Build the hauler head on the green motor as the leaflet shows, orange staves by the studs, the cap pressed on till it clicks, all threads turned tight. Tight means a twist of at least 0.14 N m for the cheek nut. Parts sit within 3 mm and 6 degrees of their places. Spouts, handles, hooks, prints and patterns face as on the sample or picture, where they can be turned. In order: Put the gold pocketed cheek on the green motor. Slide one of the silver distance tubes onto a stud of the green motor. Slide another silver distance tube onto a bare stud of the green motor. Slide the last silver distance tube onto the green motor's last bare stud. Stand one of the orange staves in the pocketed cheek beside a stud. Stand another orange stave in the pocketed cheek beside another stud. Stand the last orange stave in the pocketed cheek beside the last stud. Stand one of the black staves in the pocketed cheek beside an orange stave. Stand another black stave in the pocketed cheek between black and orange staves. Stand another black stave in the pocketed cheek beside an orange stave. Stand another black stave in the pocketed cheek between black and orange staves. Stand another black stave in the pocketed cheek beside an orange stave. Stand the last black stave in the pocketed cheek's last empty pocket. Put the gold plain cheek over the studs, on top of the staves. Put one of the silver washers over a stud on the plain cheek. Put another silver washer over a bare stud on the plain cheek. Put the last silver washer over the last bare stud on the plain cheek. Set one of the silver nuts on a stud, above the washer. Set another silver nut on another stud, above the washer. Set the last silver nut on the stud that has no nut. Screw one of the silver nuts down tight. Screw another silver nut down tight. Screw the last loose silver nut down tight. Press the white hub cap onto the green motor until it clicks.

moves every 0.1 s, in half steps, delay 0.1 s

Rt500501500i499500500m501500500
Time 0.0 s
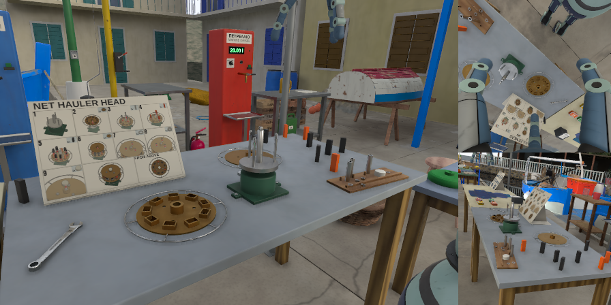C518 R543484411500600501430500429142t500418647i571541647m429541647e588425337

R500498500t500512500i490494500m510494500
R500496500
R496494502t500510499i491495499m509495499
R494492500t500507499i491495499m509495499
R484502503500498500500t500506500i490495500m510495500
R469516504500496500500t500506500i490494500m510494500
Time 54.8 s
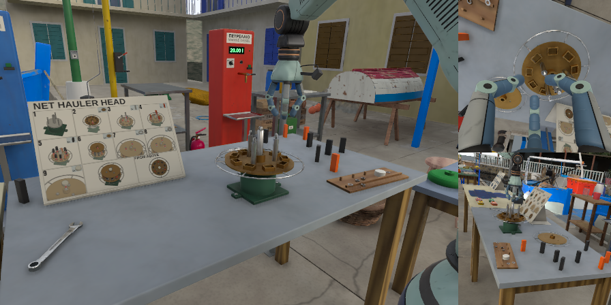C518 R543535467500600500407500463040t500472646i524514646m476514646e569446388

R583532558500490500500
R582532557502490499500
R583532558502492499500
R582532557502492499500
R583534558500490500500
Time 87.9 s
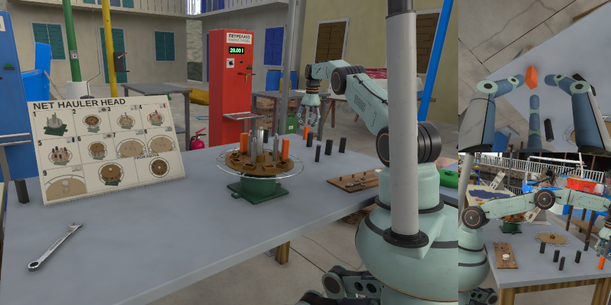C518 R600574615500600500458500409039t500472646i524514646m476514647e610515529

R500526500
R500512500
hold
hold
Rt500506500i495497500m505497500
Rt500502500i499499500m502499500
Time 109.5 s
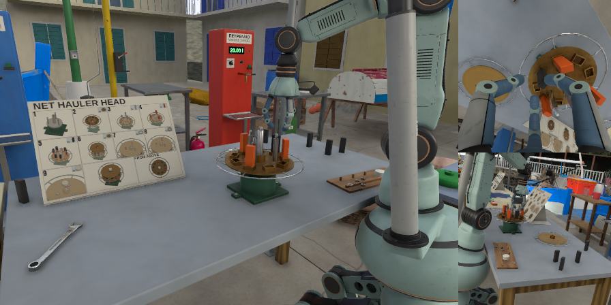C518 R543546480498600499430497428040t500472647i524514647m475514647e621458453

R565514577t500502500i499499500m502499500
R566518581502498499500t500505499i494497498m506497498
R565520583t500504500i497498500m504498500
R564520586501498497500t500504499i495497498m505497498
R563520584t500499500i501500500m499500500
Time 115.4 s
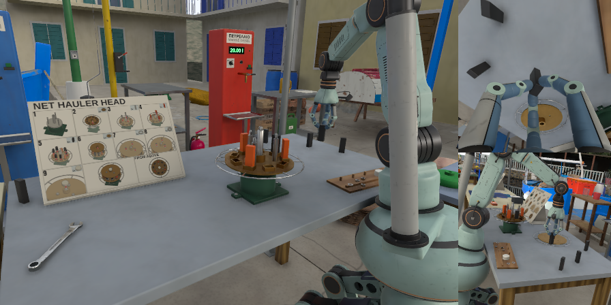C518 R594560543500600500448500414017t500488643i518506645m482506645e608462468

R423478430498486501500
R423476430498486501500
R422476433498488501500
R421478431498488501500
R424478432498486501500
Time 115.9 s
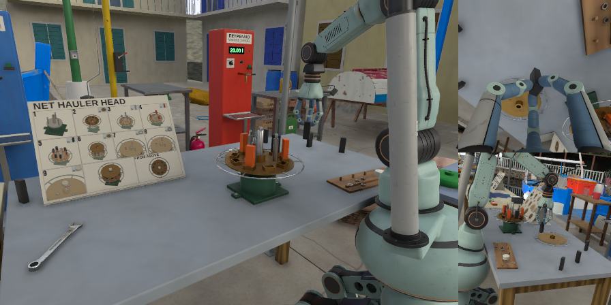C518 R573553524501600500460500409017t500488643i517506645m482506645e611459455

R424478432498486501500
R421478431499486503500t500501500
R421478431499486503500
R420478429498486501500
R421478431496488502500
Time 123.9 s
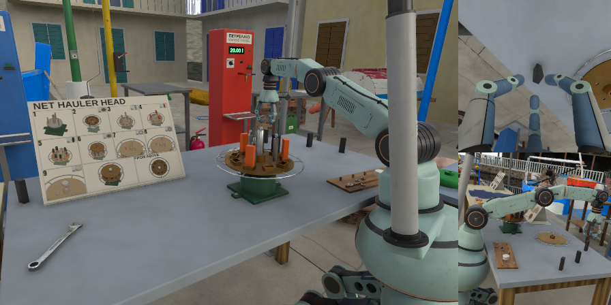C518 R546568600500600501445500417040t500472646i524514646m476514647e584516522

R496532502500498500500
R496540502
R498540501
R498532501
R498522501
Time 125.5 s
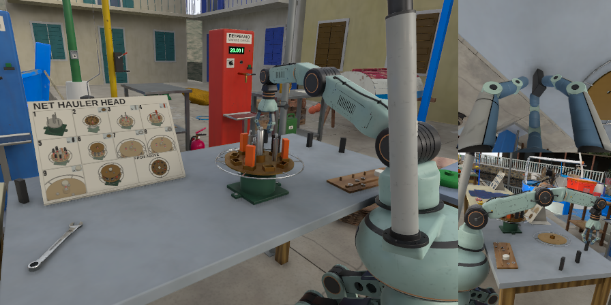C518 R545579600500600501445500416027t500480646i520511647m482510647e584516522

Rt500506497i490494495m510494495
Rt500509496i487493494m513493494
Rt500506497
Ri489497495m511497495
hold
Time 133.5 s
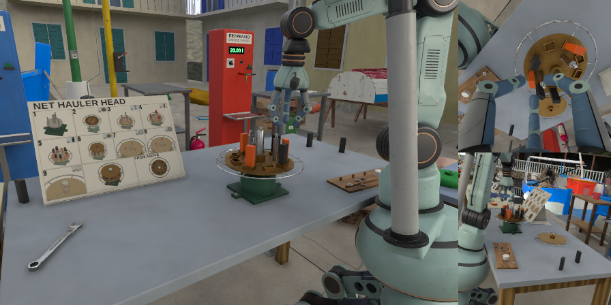C518 R541536454498600503419496558037t500474646i524512646m476513646e627459458

R515484602499506498500
R519498607499506498500
R522510608500506500500
R522516610502506499500
R522518610502506499500
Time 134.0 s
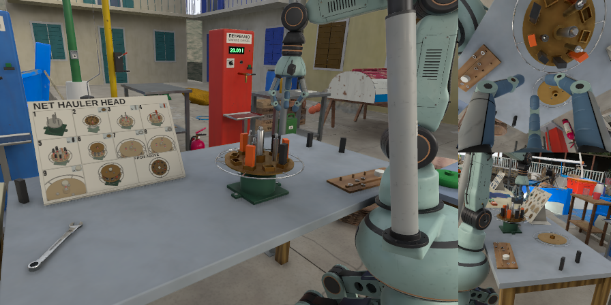C518 R546532481498600501422498563040t500472647i525514646m476514646e627458451

R524520609502508499500
R530520607502508499500
R533520605502506499500
R535520605502506499500
R540522605502506499500
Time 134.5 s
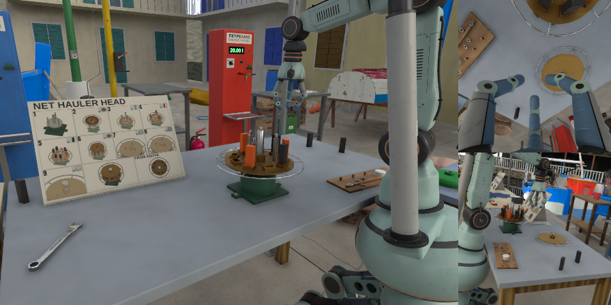C518 R553536511498600501426498568040t500472647i525514646m476514646e616458452

R544520601502506499500
R548520599502506499500
R552520598501506497500
R556520596501506497500
R560522592502506499500
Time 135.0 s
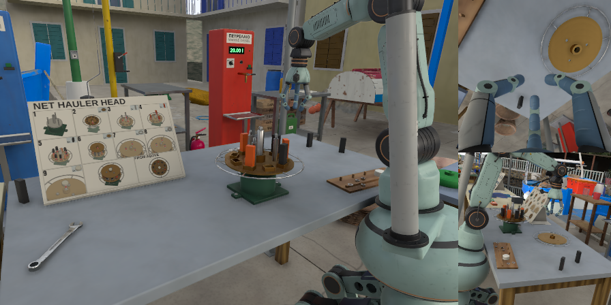C518 R565541538499600501430499572040t500472647i525514646m476514646e606461464

R562522591500508500500
R564520590500508500500
R566522589501506497500
R564528586501506497500
R561536583502506499500
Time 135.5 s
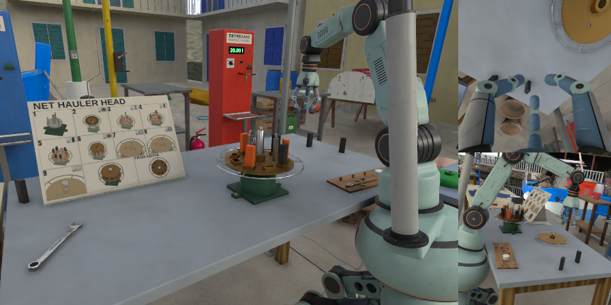C518 R582546563499600500435500576040t500472647i525514646m476514646e604467482

R559552577502506499500
R549564566500506500500
R532566545500506500500
R516560523
R508546510502502499500
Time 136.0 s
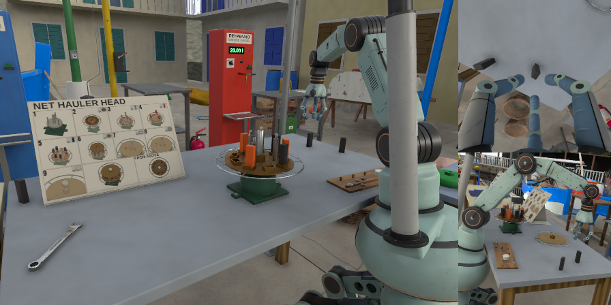C518 R596560583499600499439500580040t500472647i525514646m476514646e606478500

R503528503
R500516500
hold
hold
hold
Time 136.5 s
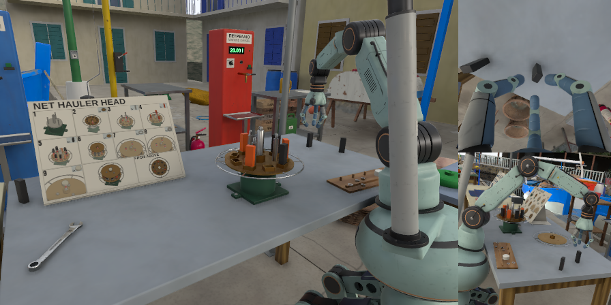C518 R597568584499600500440500580040t500472647i525514646m476514646e606480502

hold
R500518500499502498500
R502534499499504498500
R500540500500504500500
R499540498
R502534499
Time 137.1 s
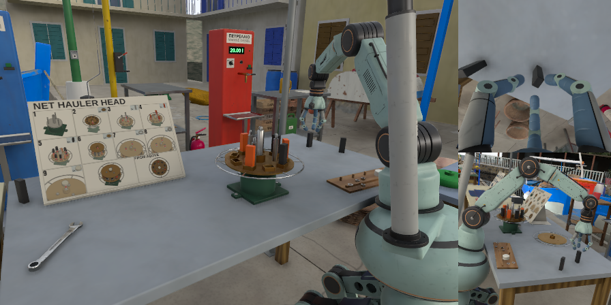C518 R597574584500600500442500581040t500472647i525514646m476514646e606481504

R502524499
R500512500
hold
R500500500
Rt500506500i495498500m505497500
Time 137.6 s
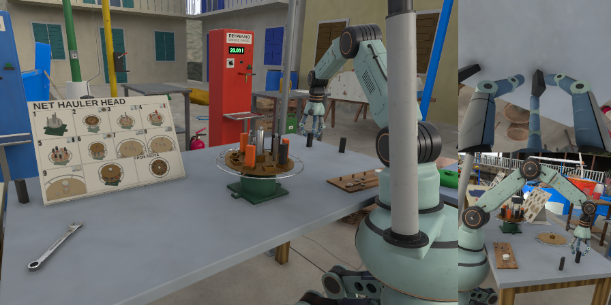C518 R597579584500600500442500581040t500472647i525514646m476514646e605482505

R500500500t500502500i499500500m501499500
Rt500505498i494497498m506497498
Rt500505500i496498500m504498500
Ri497498501
Ri498499501m502499501
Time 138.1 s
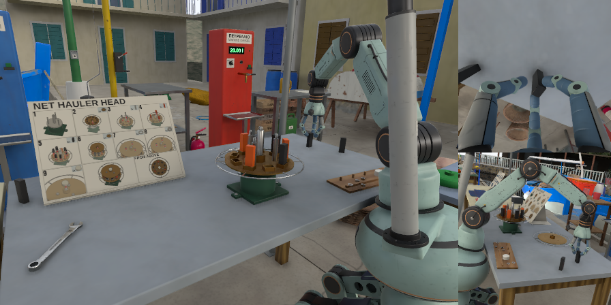C518 R597579584500600500442500581028t500479646i520511646m481511646e605482505

Rt500500499i500500501m500499500
Rt500503498i495497498m505497498
Rt500507497i491495496m509495496
Rt500509497i488493494m512494494
Rt500506498
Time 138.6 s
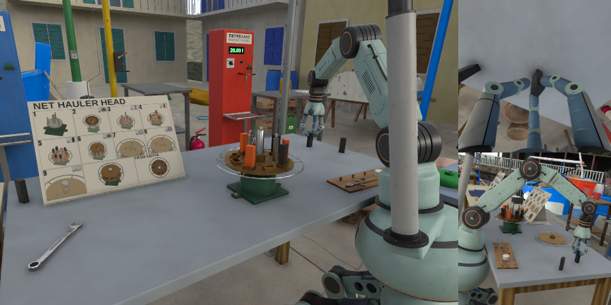C518 R597579584500600500442500581021t500485644i518509646m482508646e605482505

hold
hold
Ri490498495m510498496
hold
hold
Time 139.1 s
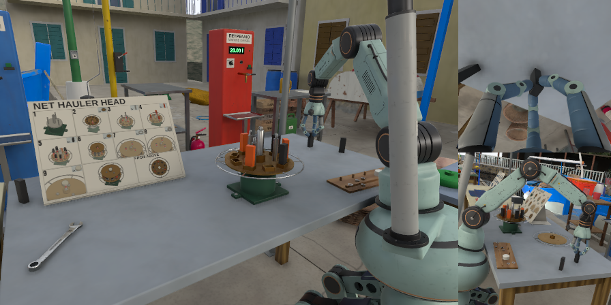C518 R597579584500600500442500581017t500488643i518506645m483506645e605482505

R500486500500502500500i490498496
R499472498
R497458493
R491448484500502500500
R482438462500504500500
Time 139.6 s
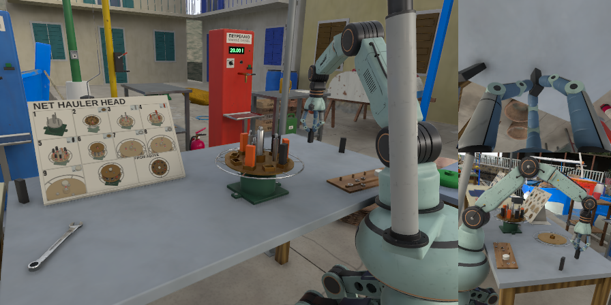C518 R596572583500600500443500582017t500488643i518506645m483506645e606480503

R471434441500506500500
R463442427500506500500i490499496
R459454418500506500500
R457462412500506500500
R457464412498506501500
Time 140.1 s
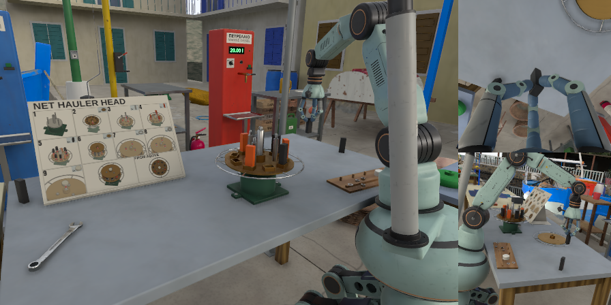C518 R587557564500600501447499585017t500488643i518507645m483506645e604469485

R457464412498506501500
R457464412498506501500
R456464410498504501500
R456464410498504501500
R456466410498506501500
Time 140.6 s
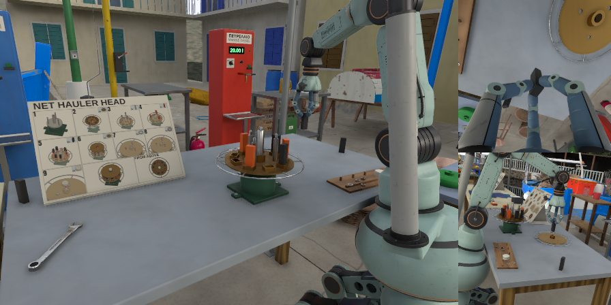C518 R576547539500600501452499588017t500488643i518507645m483506645e607461464

R457466412498506501500
R453464414498506501500
R451464414498506501500
R450466412498506501500
R453466414498506501500i490499497
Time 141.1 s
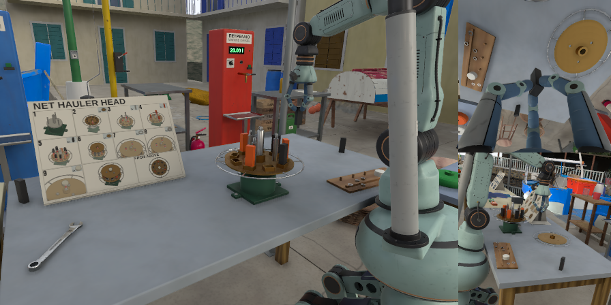C518 R564538515500600501457499590017t500488643i518507645m483506645e616458449

R455464413498504501500
R456466410498504501500
R457466408498506501500i490498496
R457466408498506501500
R456470410499506503500
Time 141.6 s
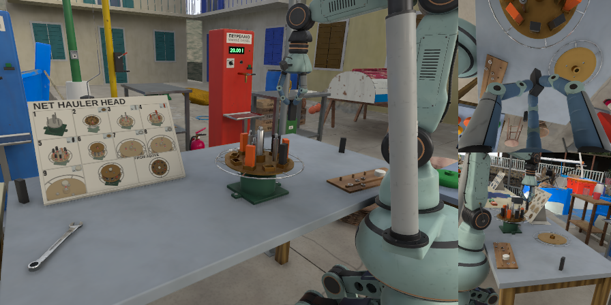C518 R552528490500600502462498592017t500488643i518507645m483506645e627458447

R455474408499506503500
R454480406498504501500
R453486405498504501500
R453496405498506501500
R453508405498506501500m511498496
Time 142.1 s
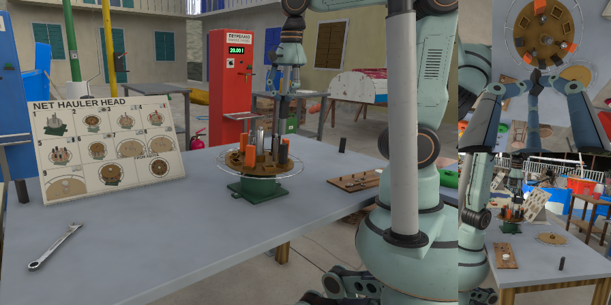C518 R541523465499600502467497594017t500488643i518507645m483506645e628458455

R456528410498506501500
R459548418498506501500
R468570433498506501500
R475584452498506501500
R485582469t500501499
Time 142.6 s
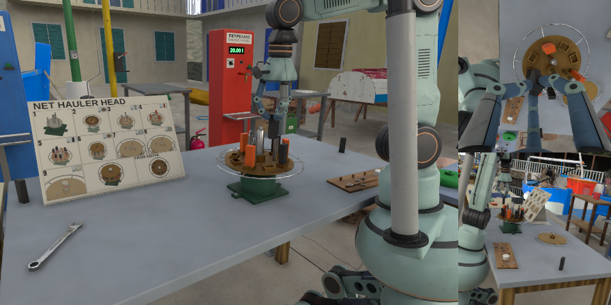C518 R531535443499600502472497596017t500488643i518507645m483506645e616459459

R492566486498502501500
R498546494500502500500
R500530500500502500500
R500514500
R500506500
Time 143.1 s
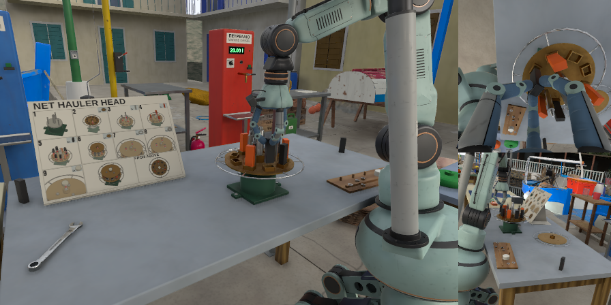C518 R529549440499600502474498597017t500488643i518507645m483506645e610459457

hold
hold
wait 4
R500504500503500501500
R500506500504500500500
R499506498504498498500m511499495
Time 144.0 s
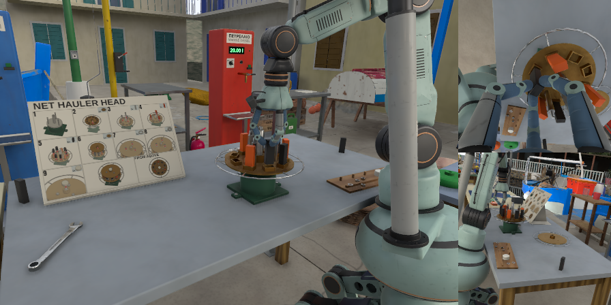C518 R529550440498600503474497597017t500488643i518507645m483506645e610459457

R499508498
R500510500
R501510502
R500510500
R500512500
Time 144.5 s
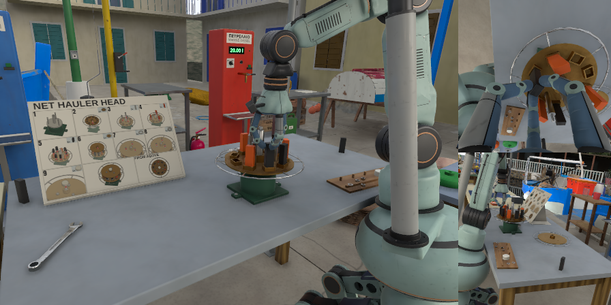C518 R529552440499600504474496596017t500488643i518507645m483507645e608460457

R500512500
R500508500t500501500i495499498m505499498
Rt500499500i499500500m501500500
Rt500498500i502501500m498501500
Rt500497500
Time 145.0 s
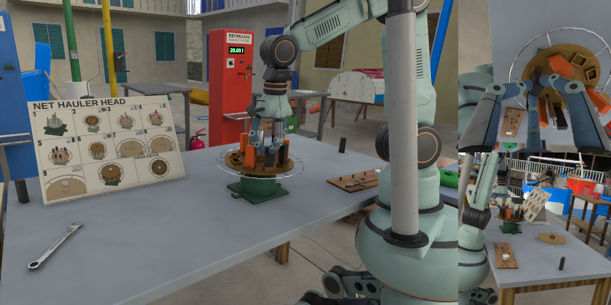C518 R529554440499600504474495596018t500488643i519507645m482507645e607460457

Ri501501500
hold
hold
hold
R500486500
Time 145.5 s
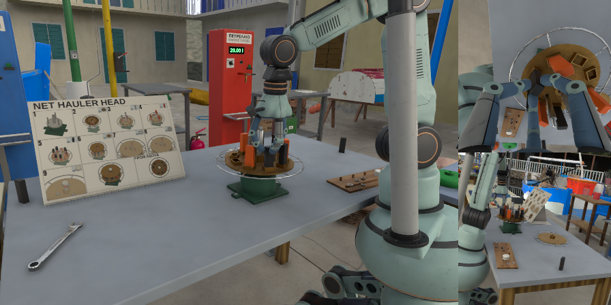C518 R529554440499600504474496596022t500485643i520508646m481508645e607460457

R500470500t500494501i504503500m496503500
R502452504500502500500t500491502i504505500m495505501
R504436509500506500500t500490503i503505501
R511430521500508500500t500493502m498504501
R519436540500508500500t500495502m499502501
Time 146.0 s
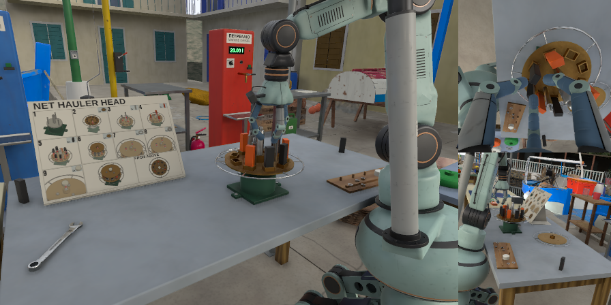C518 R529544441499600504476496597034t500477645i524512646m477511645e611459458

R527450565500508500500i500501500
R533468584499508498500i500501500
R536490596499510498500
R539506603500510500500
R541516602500510500500
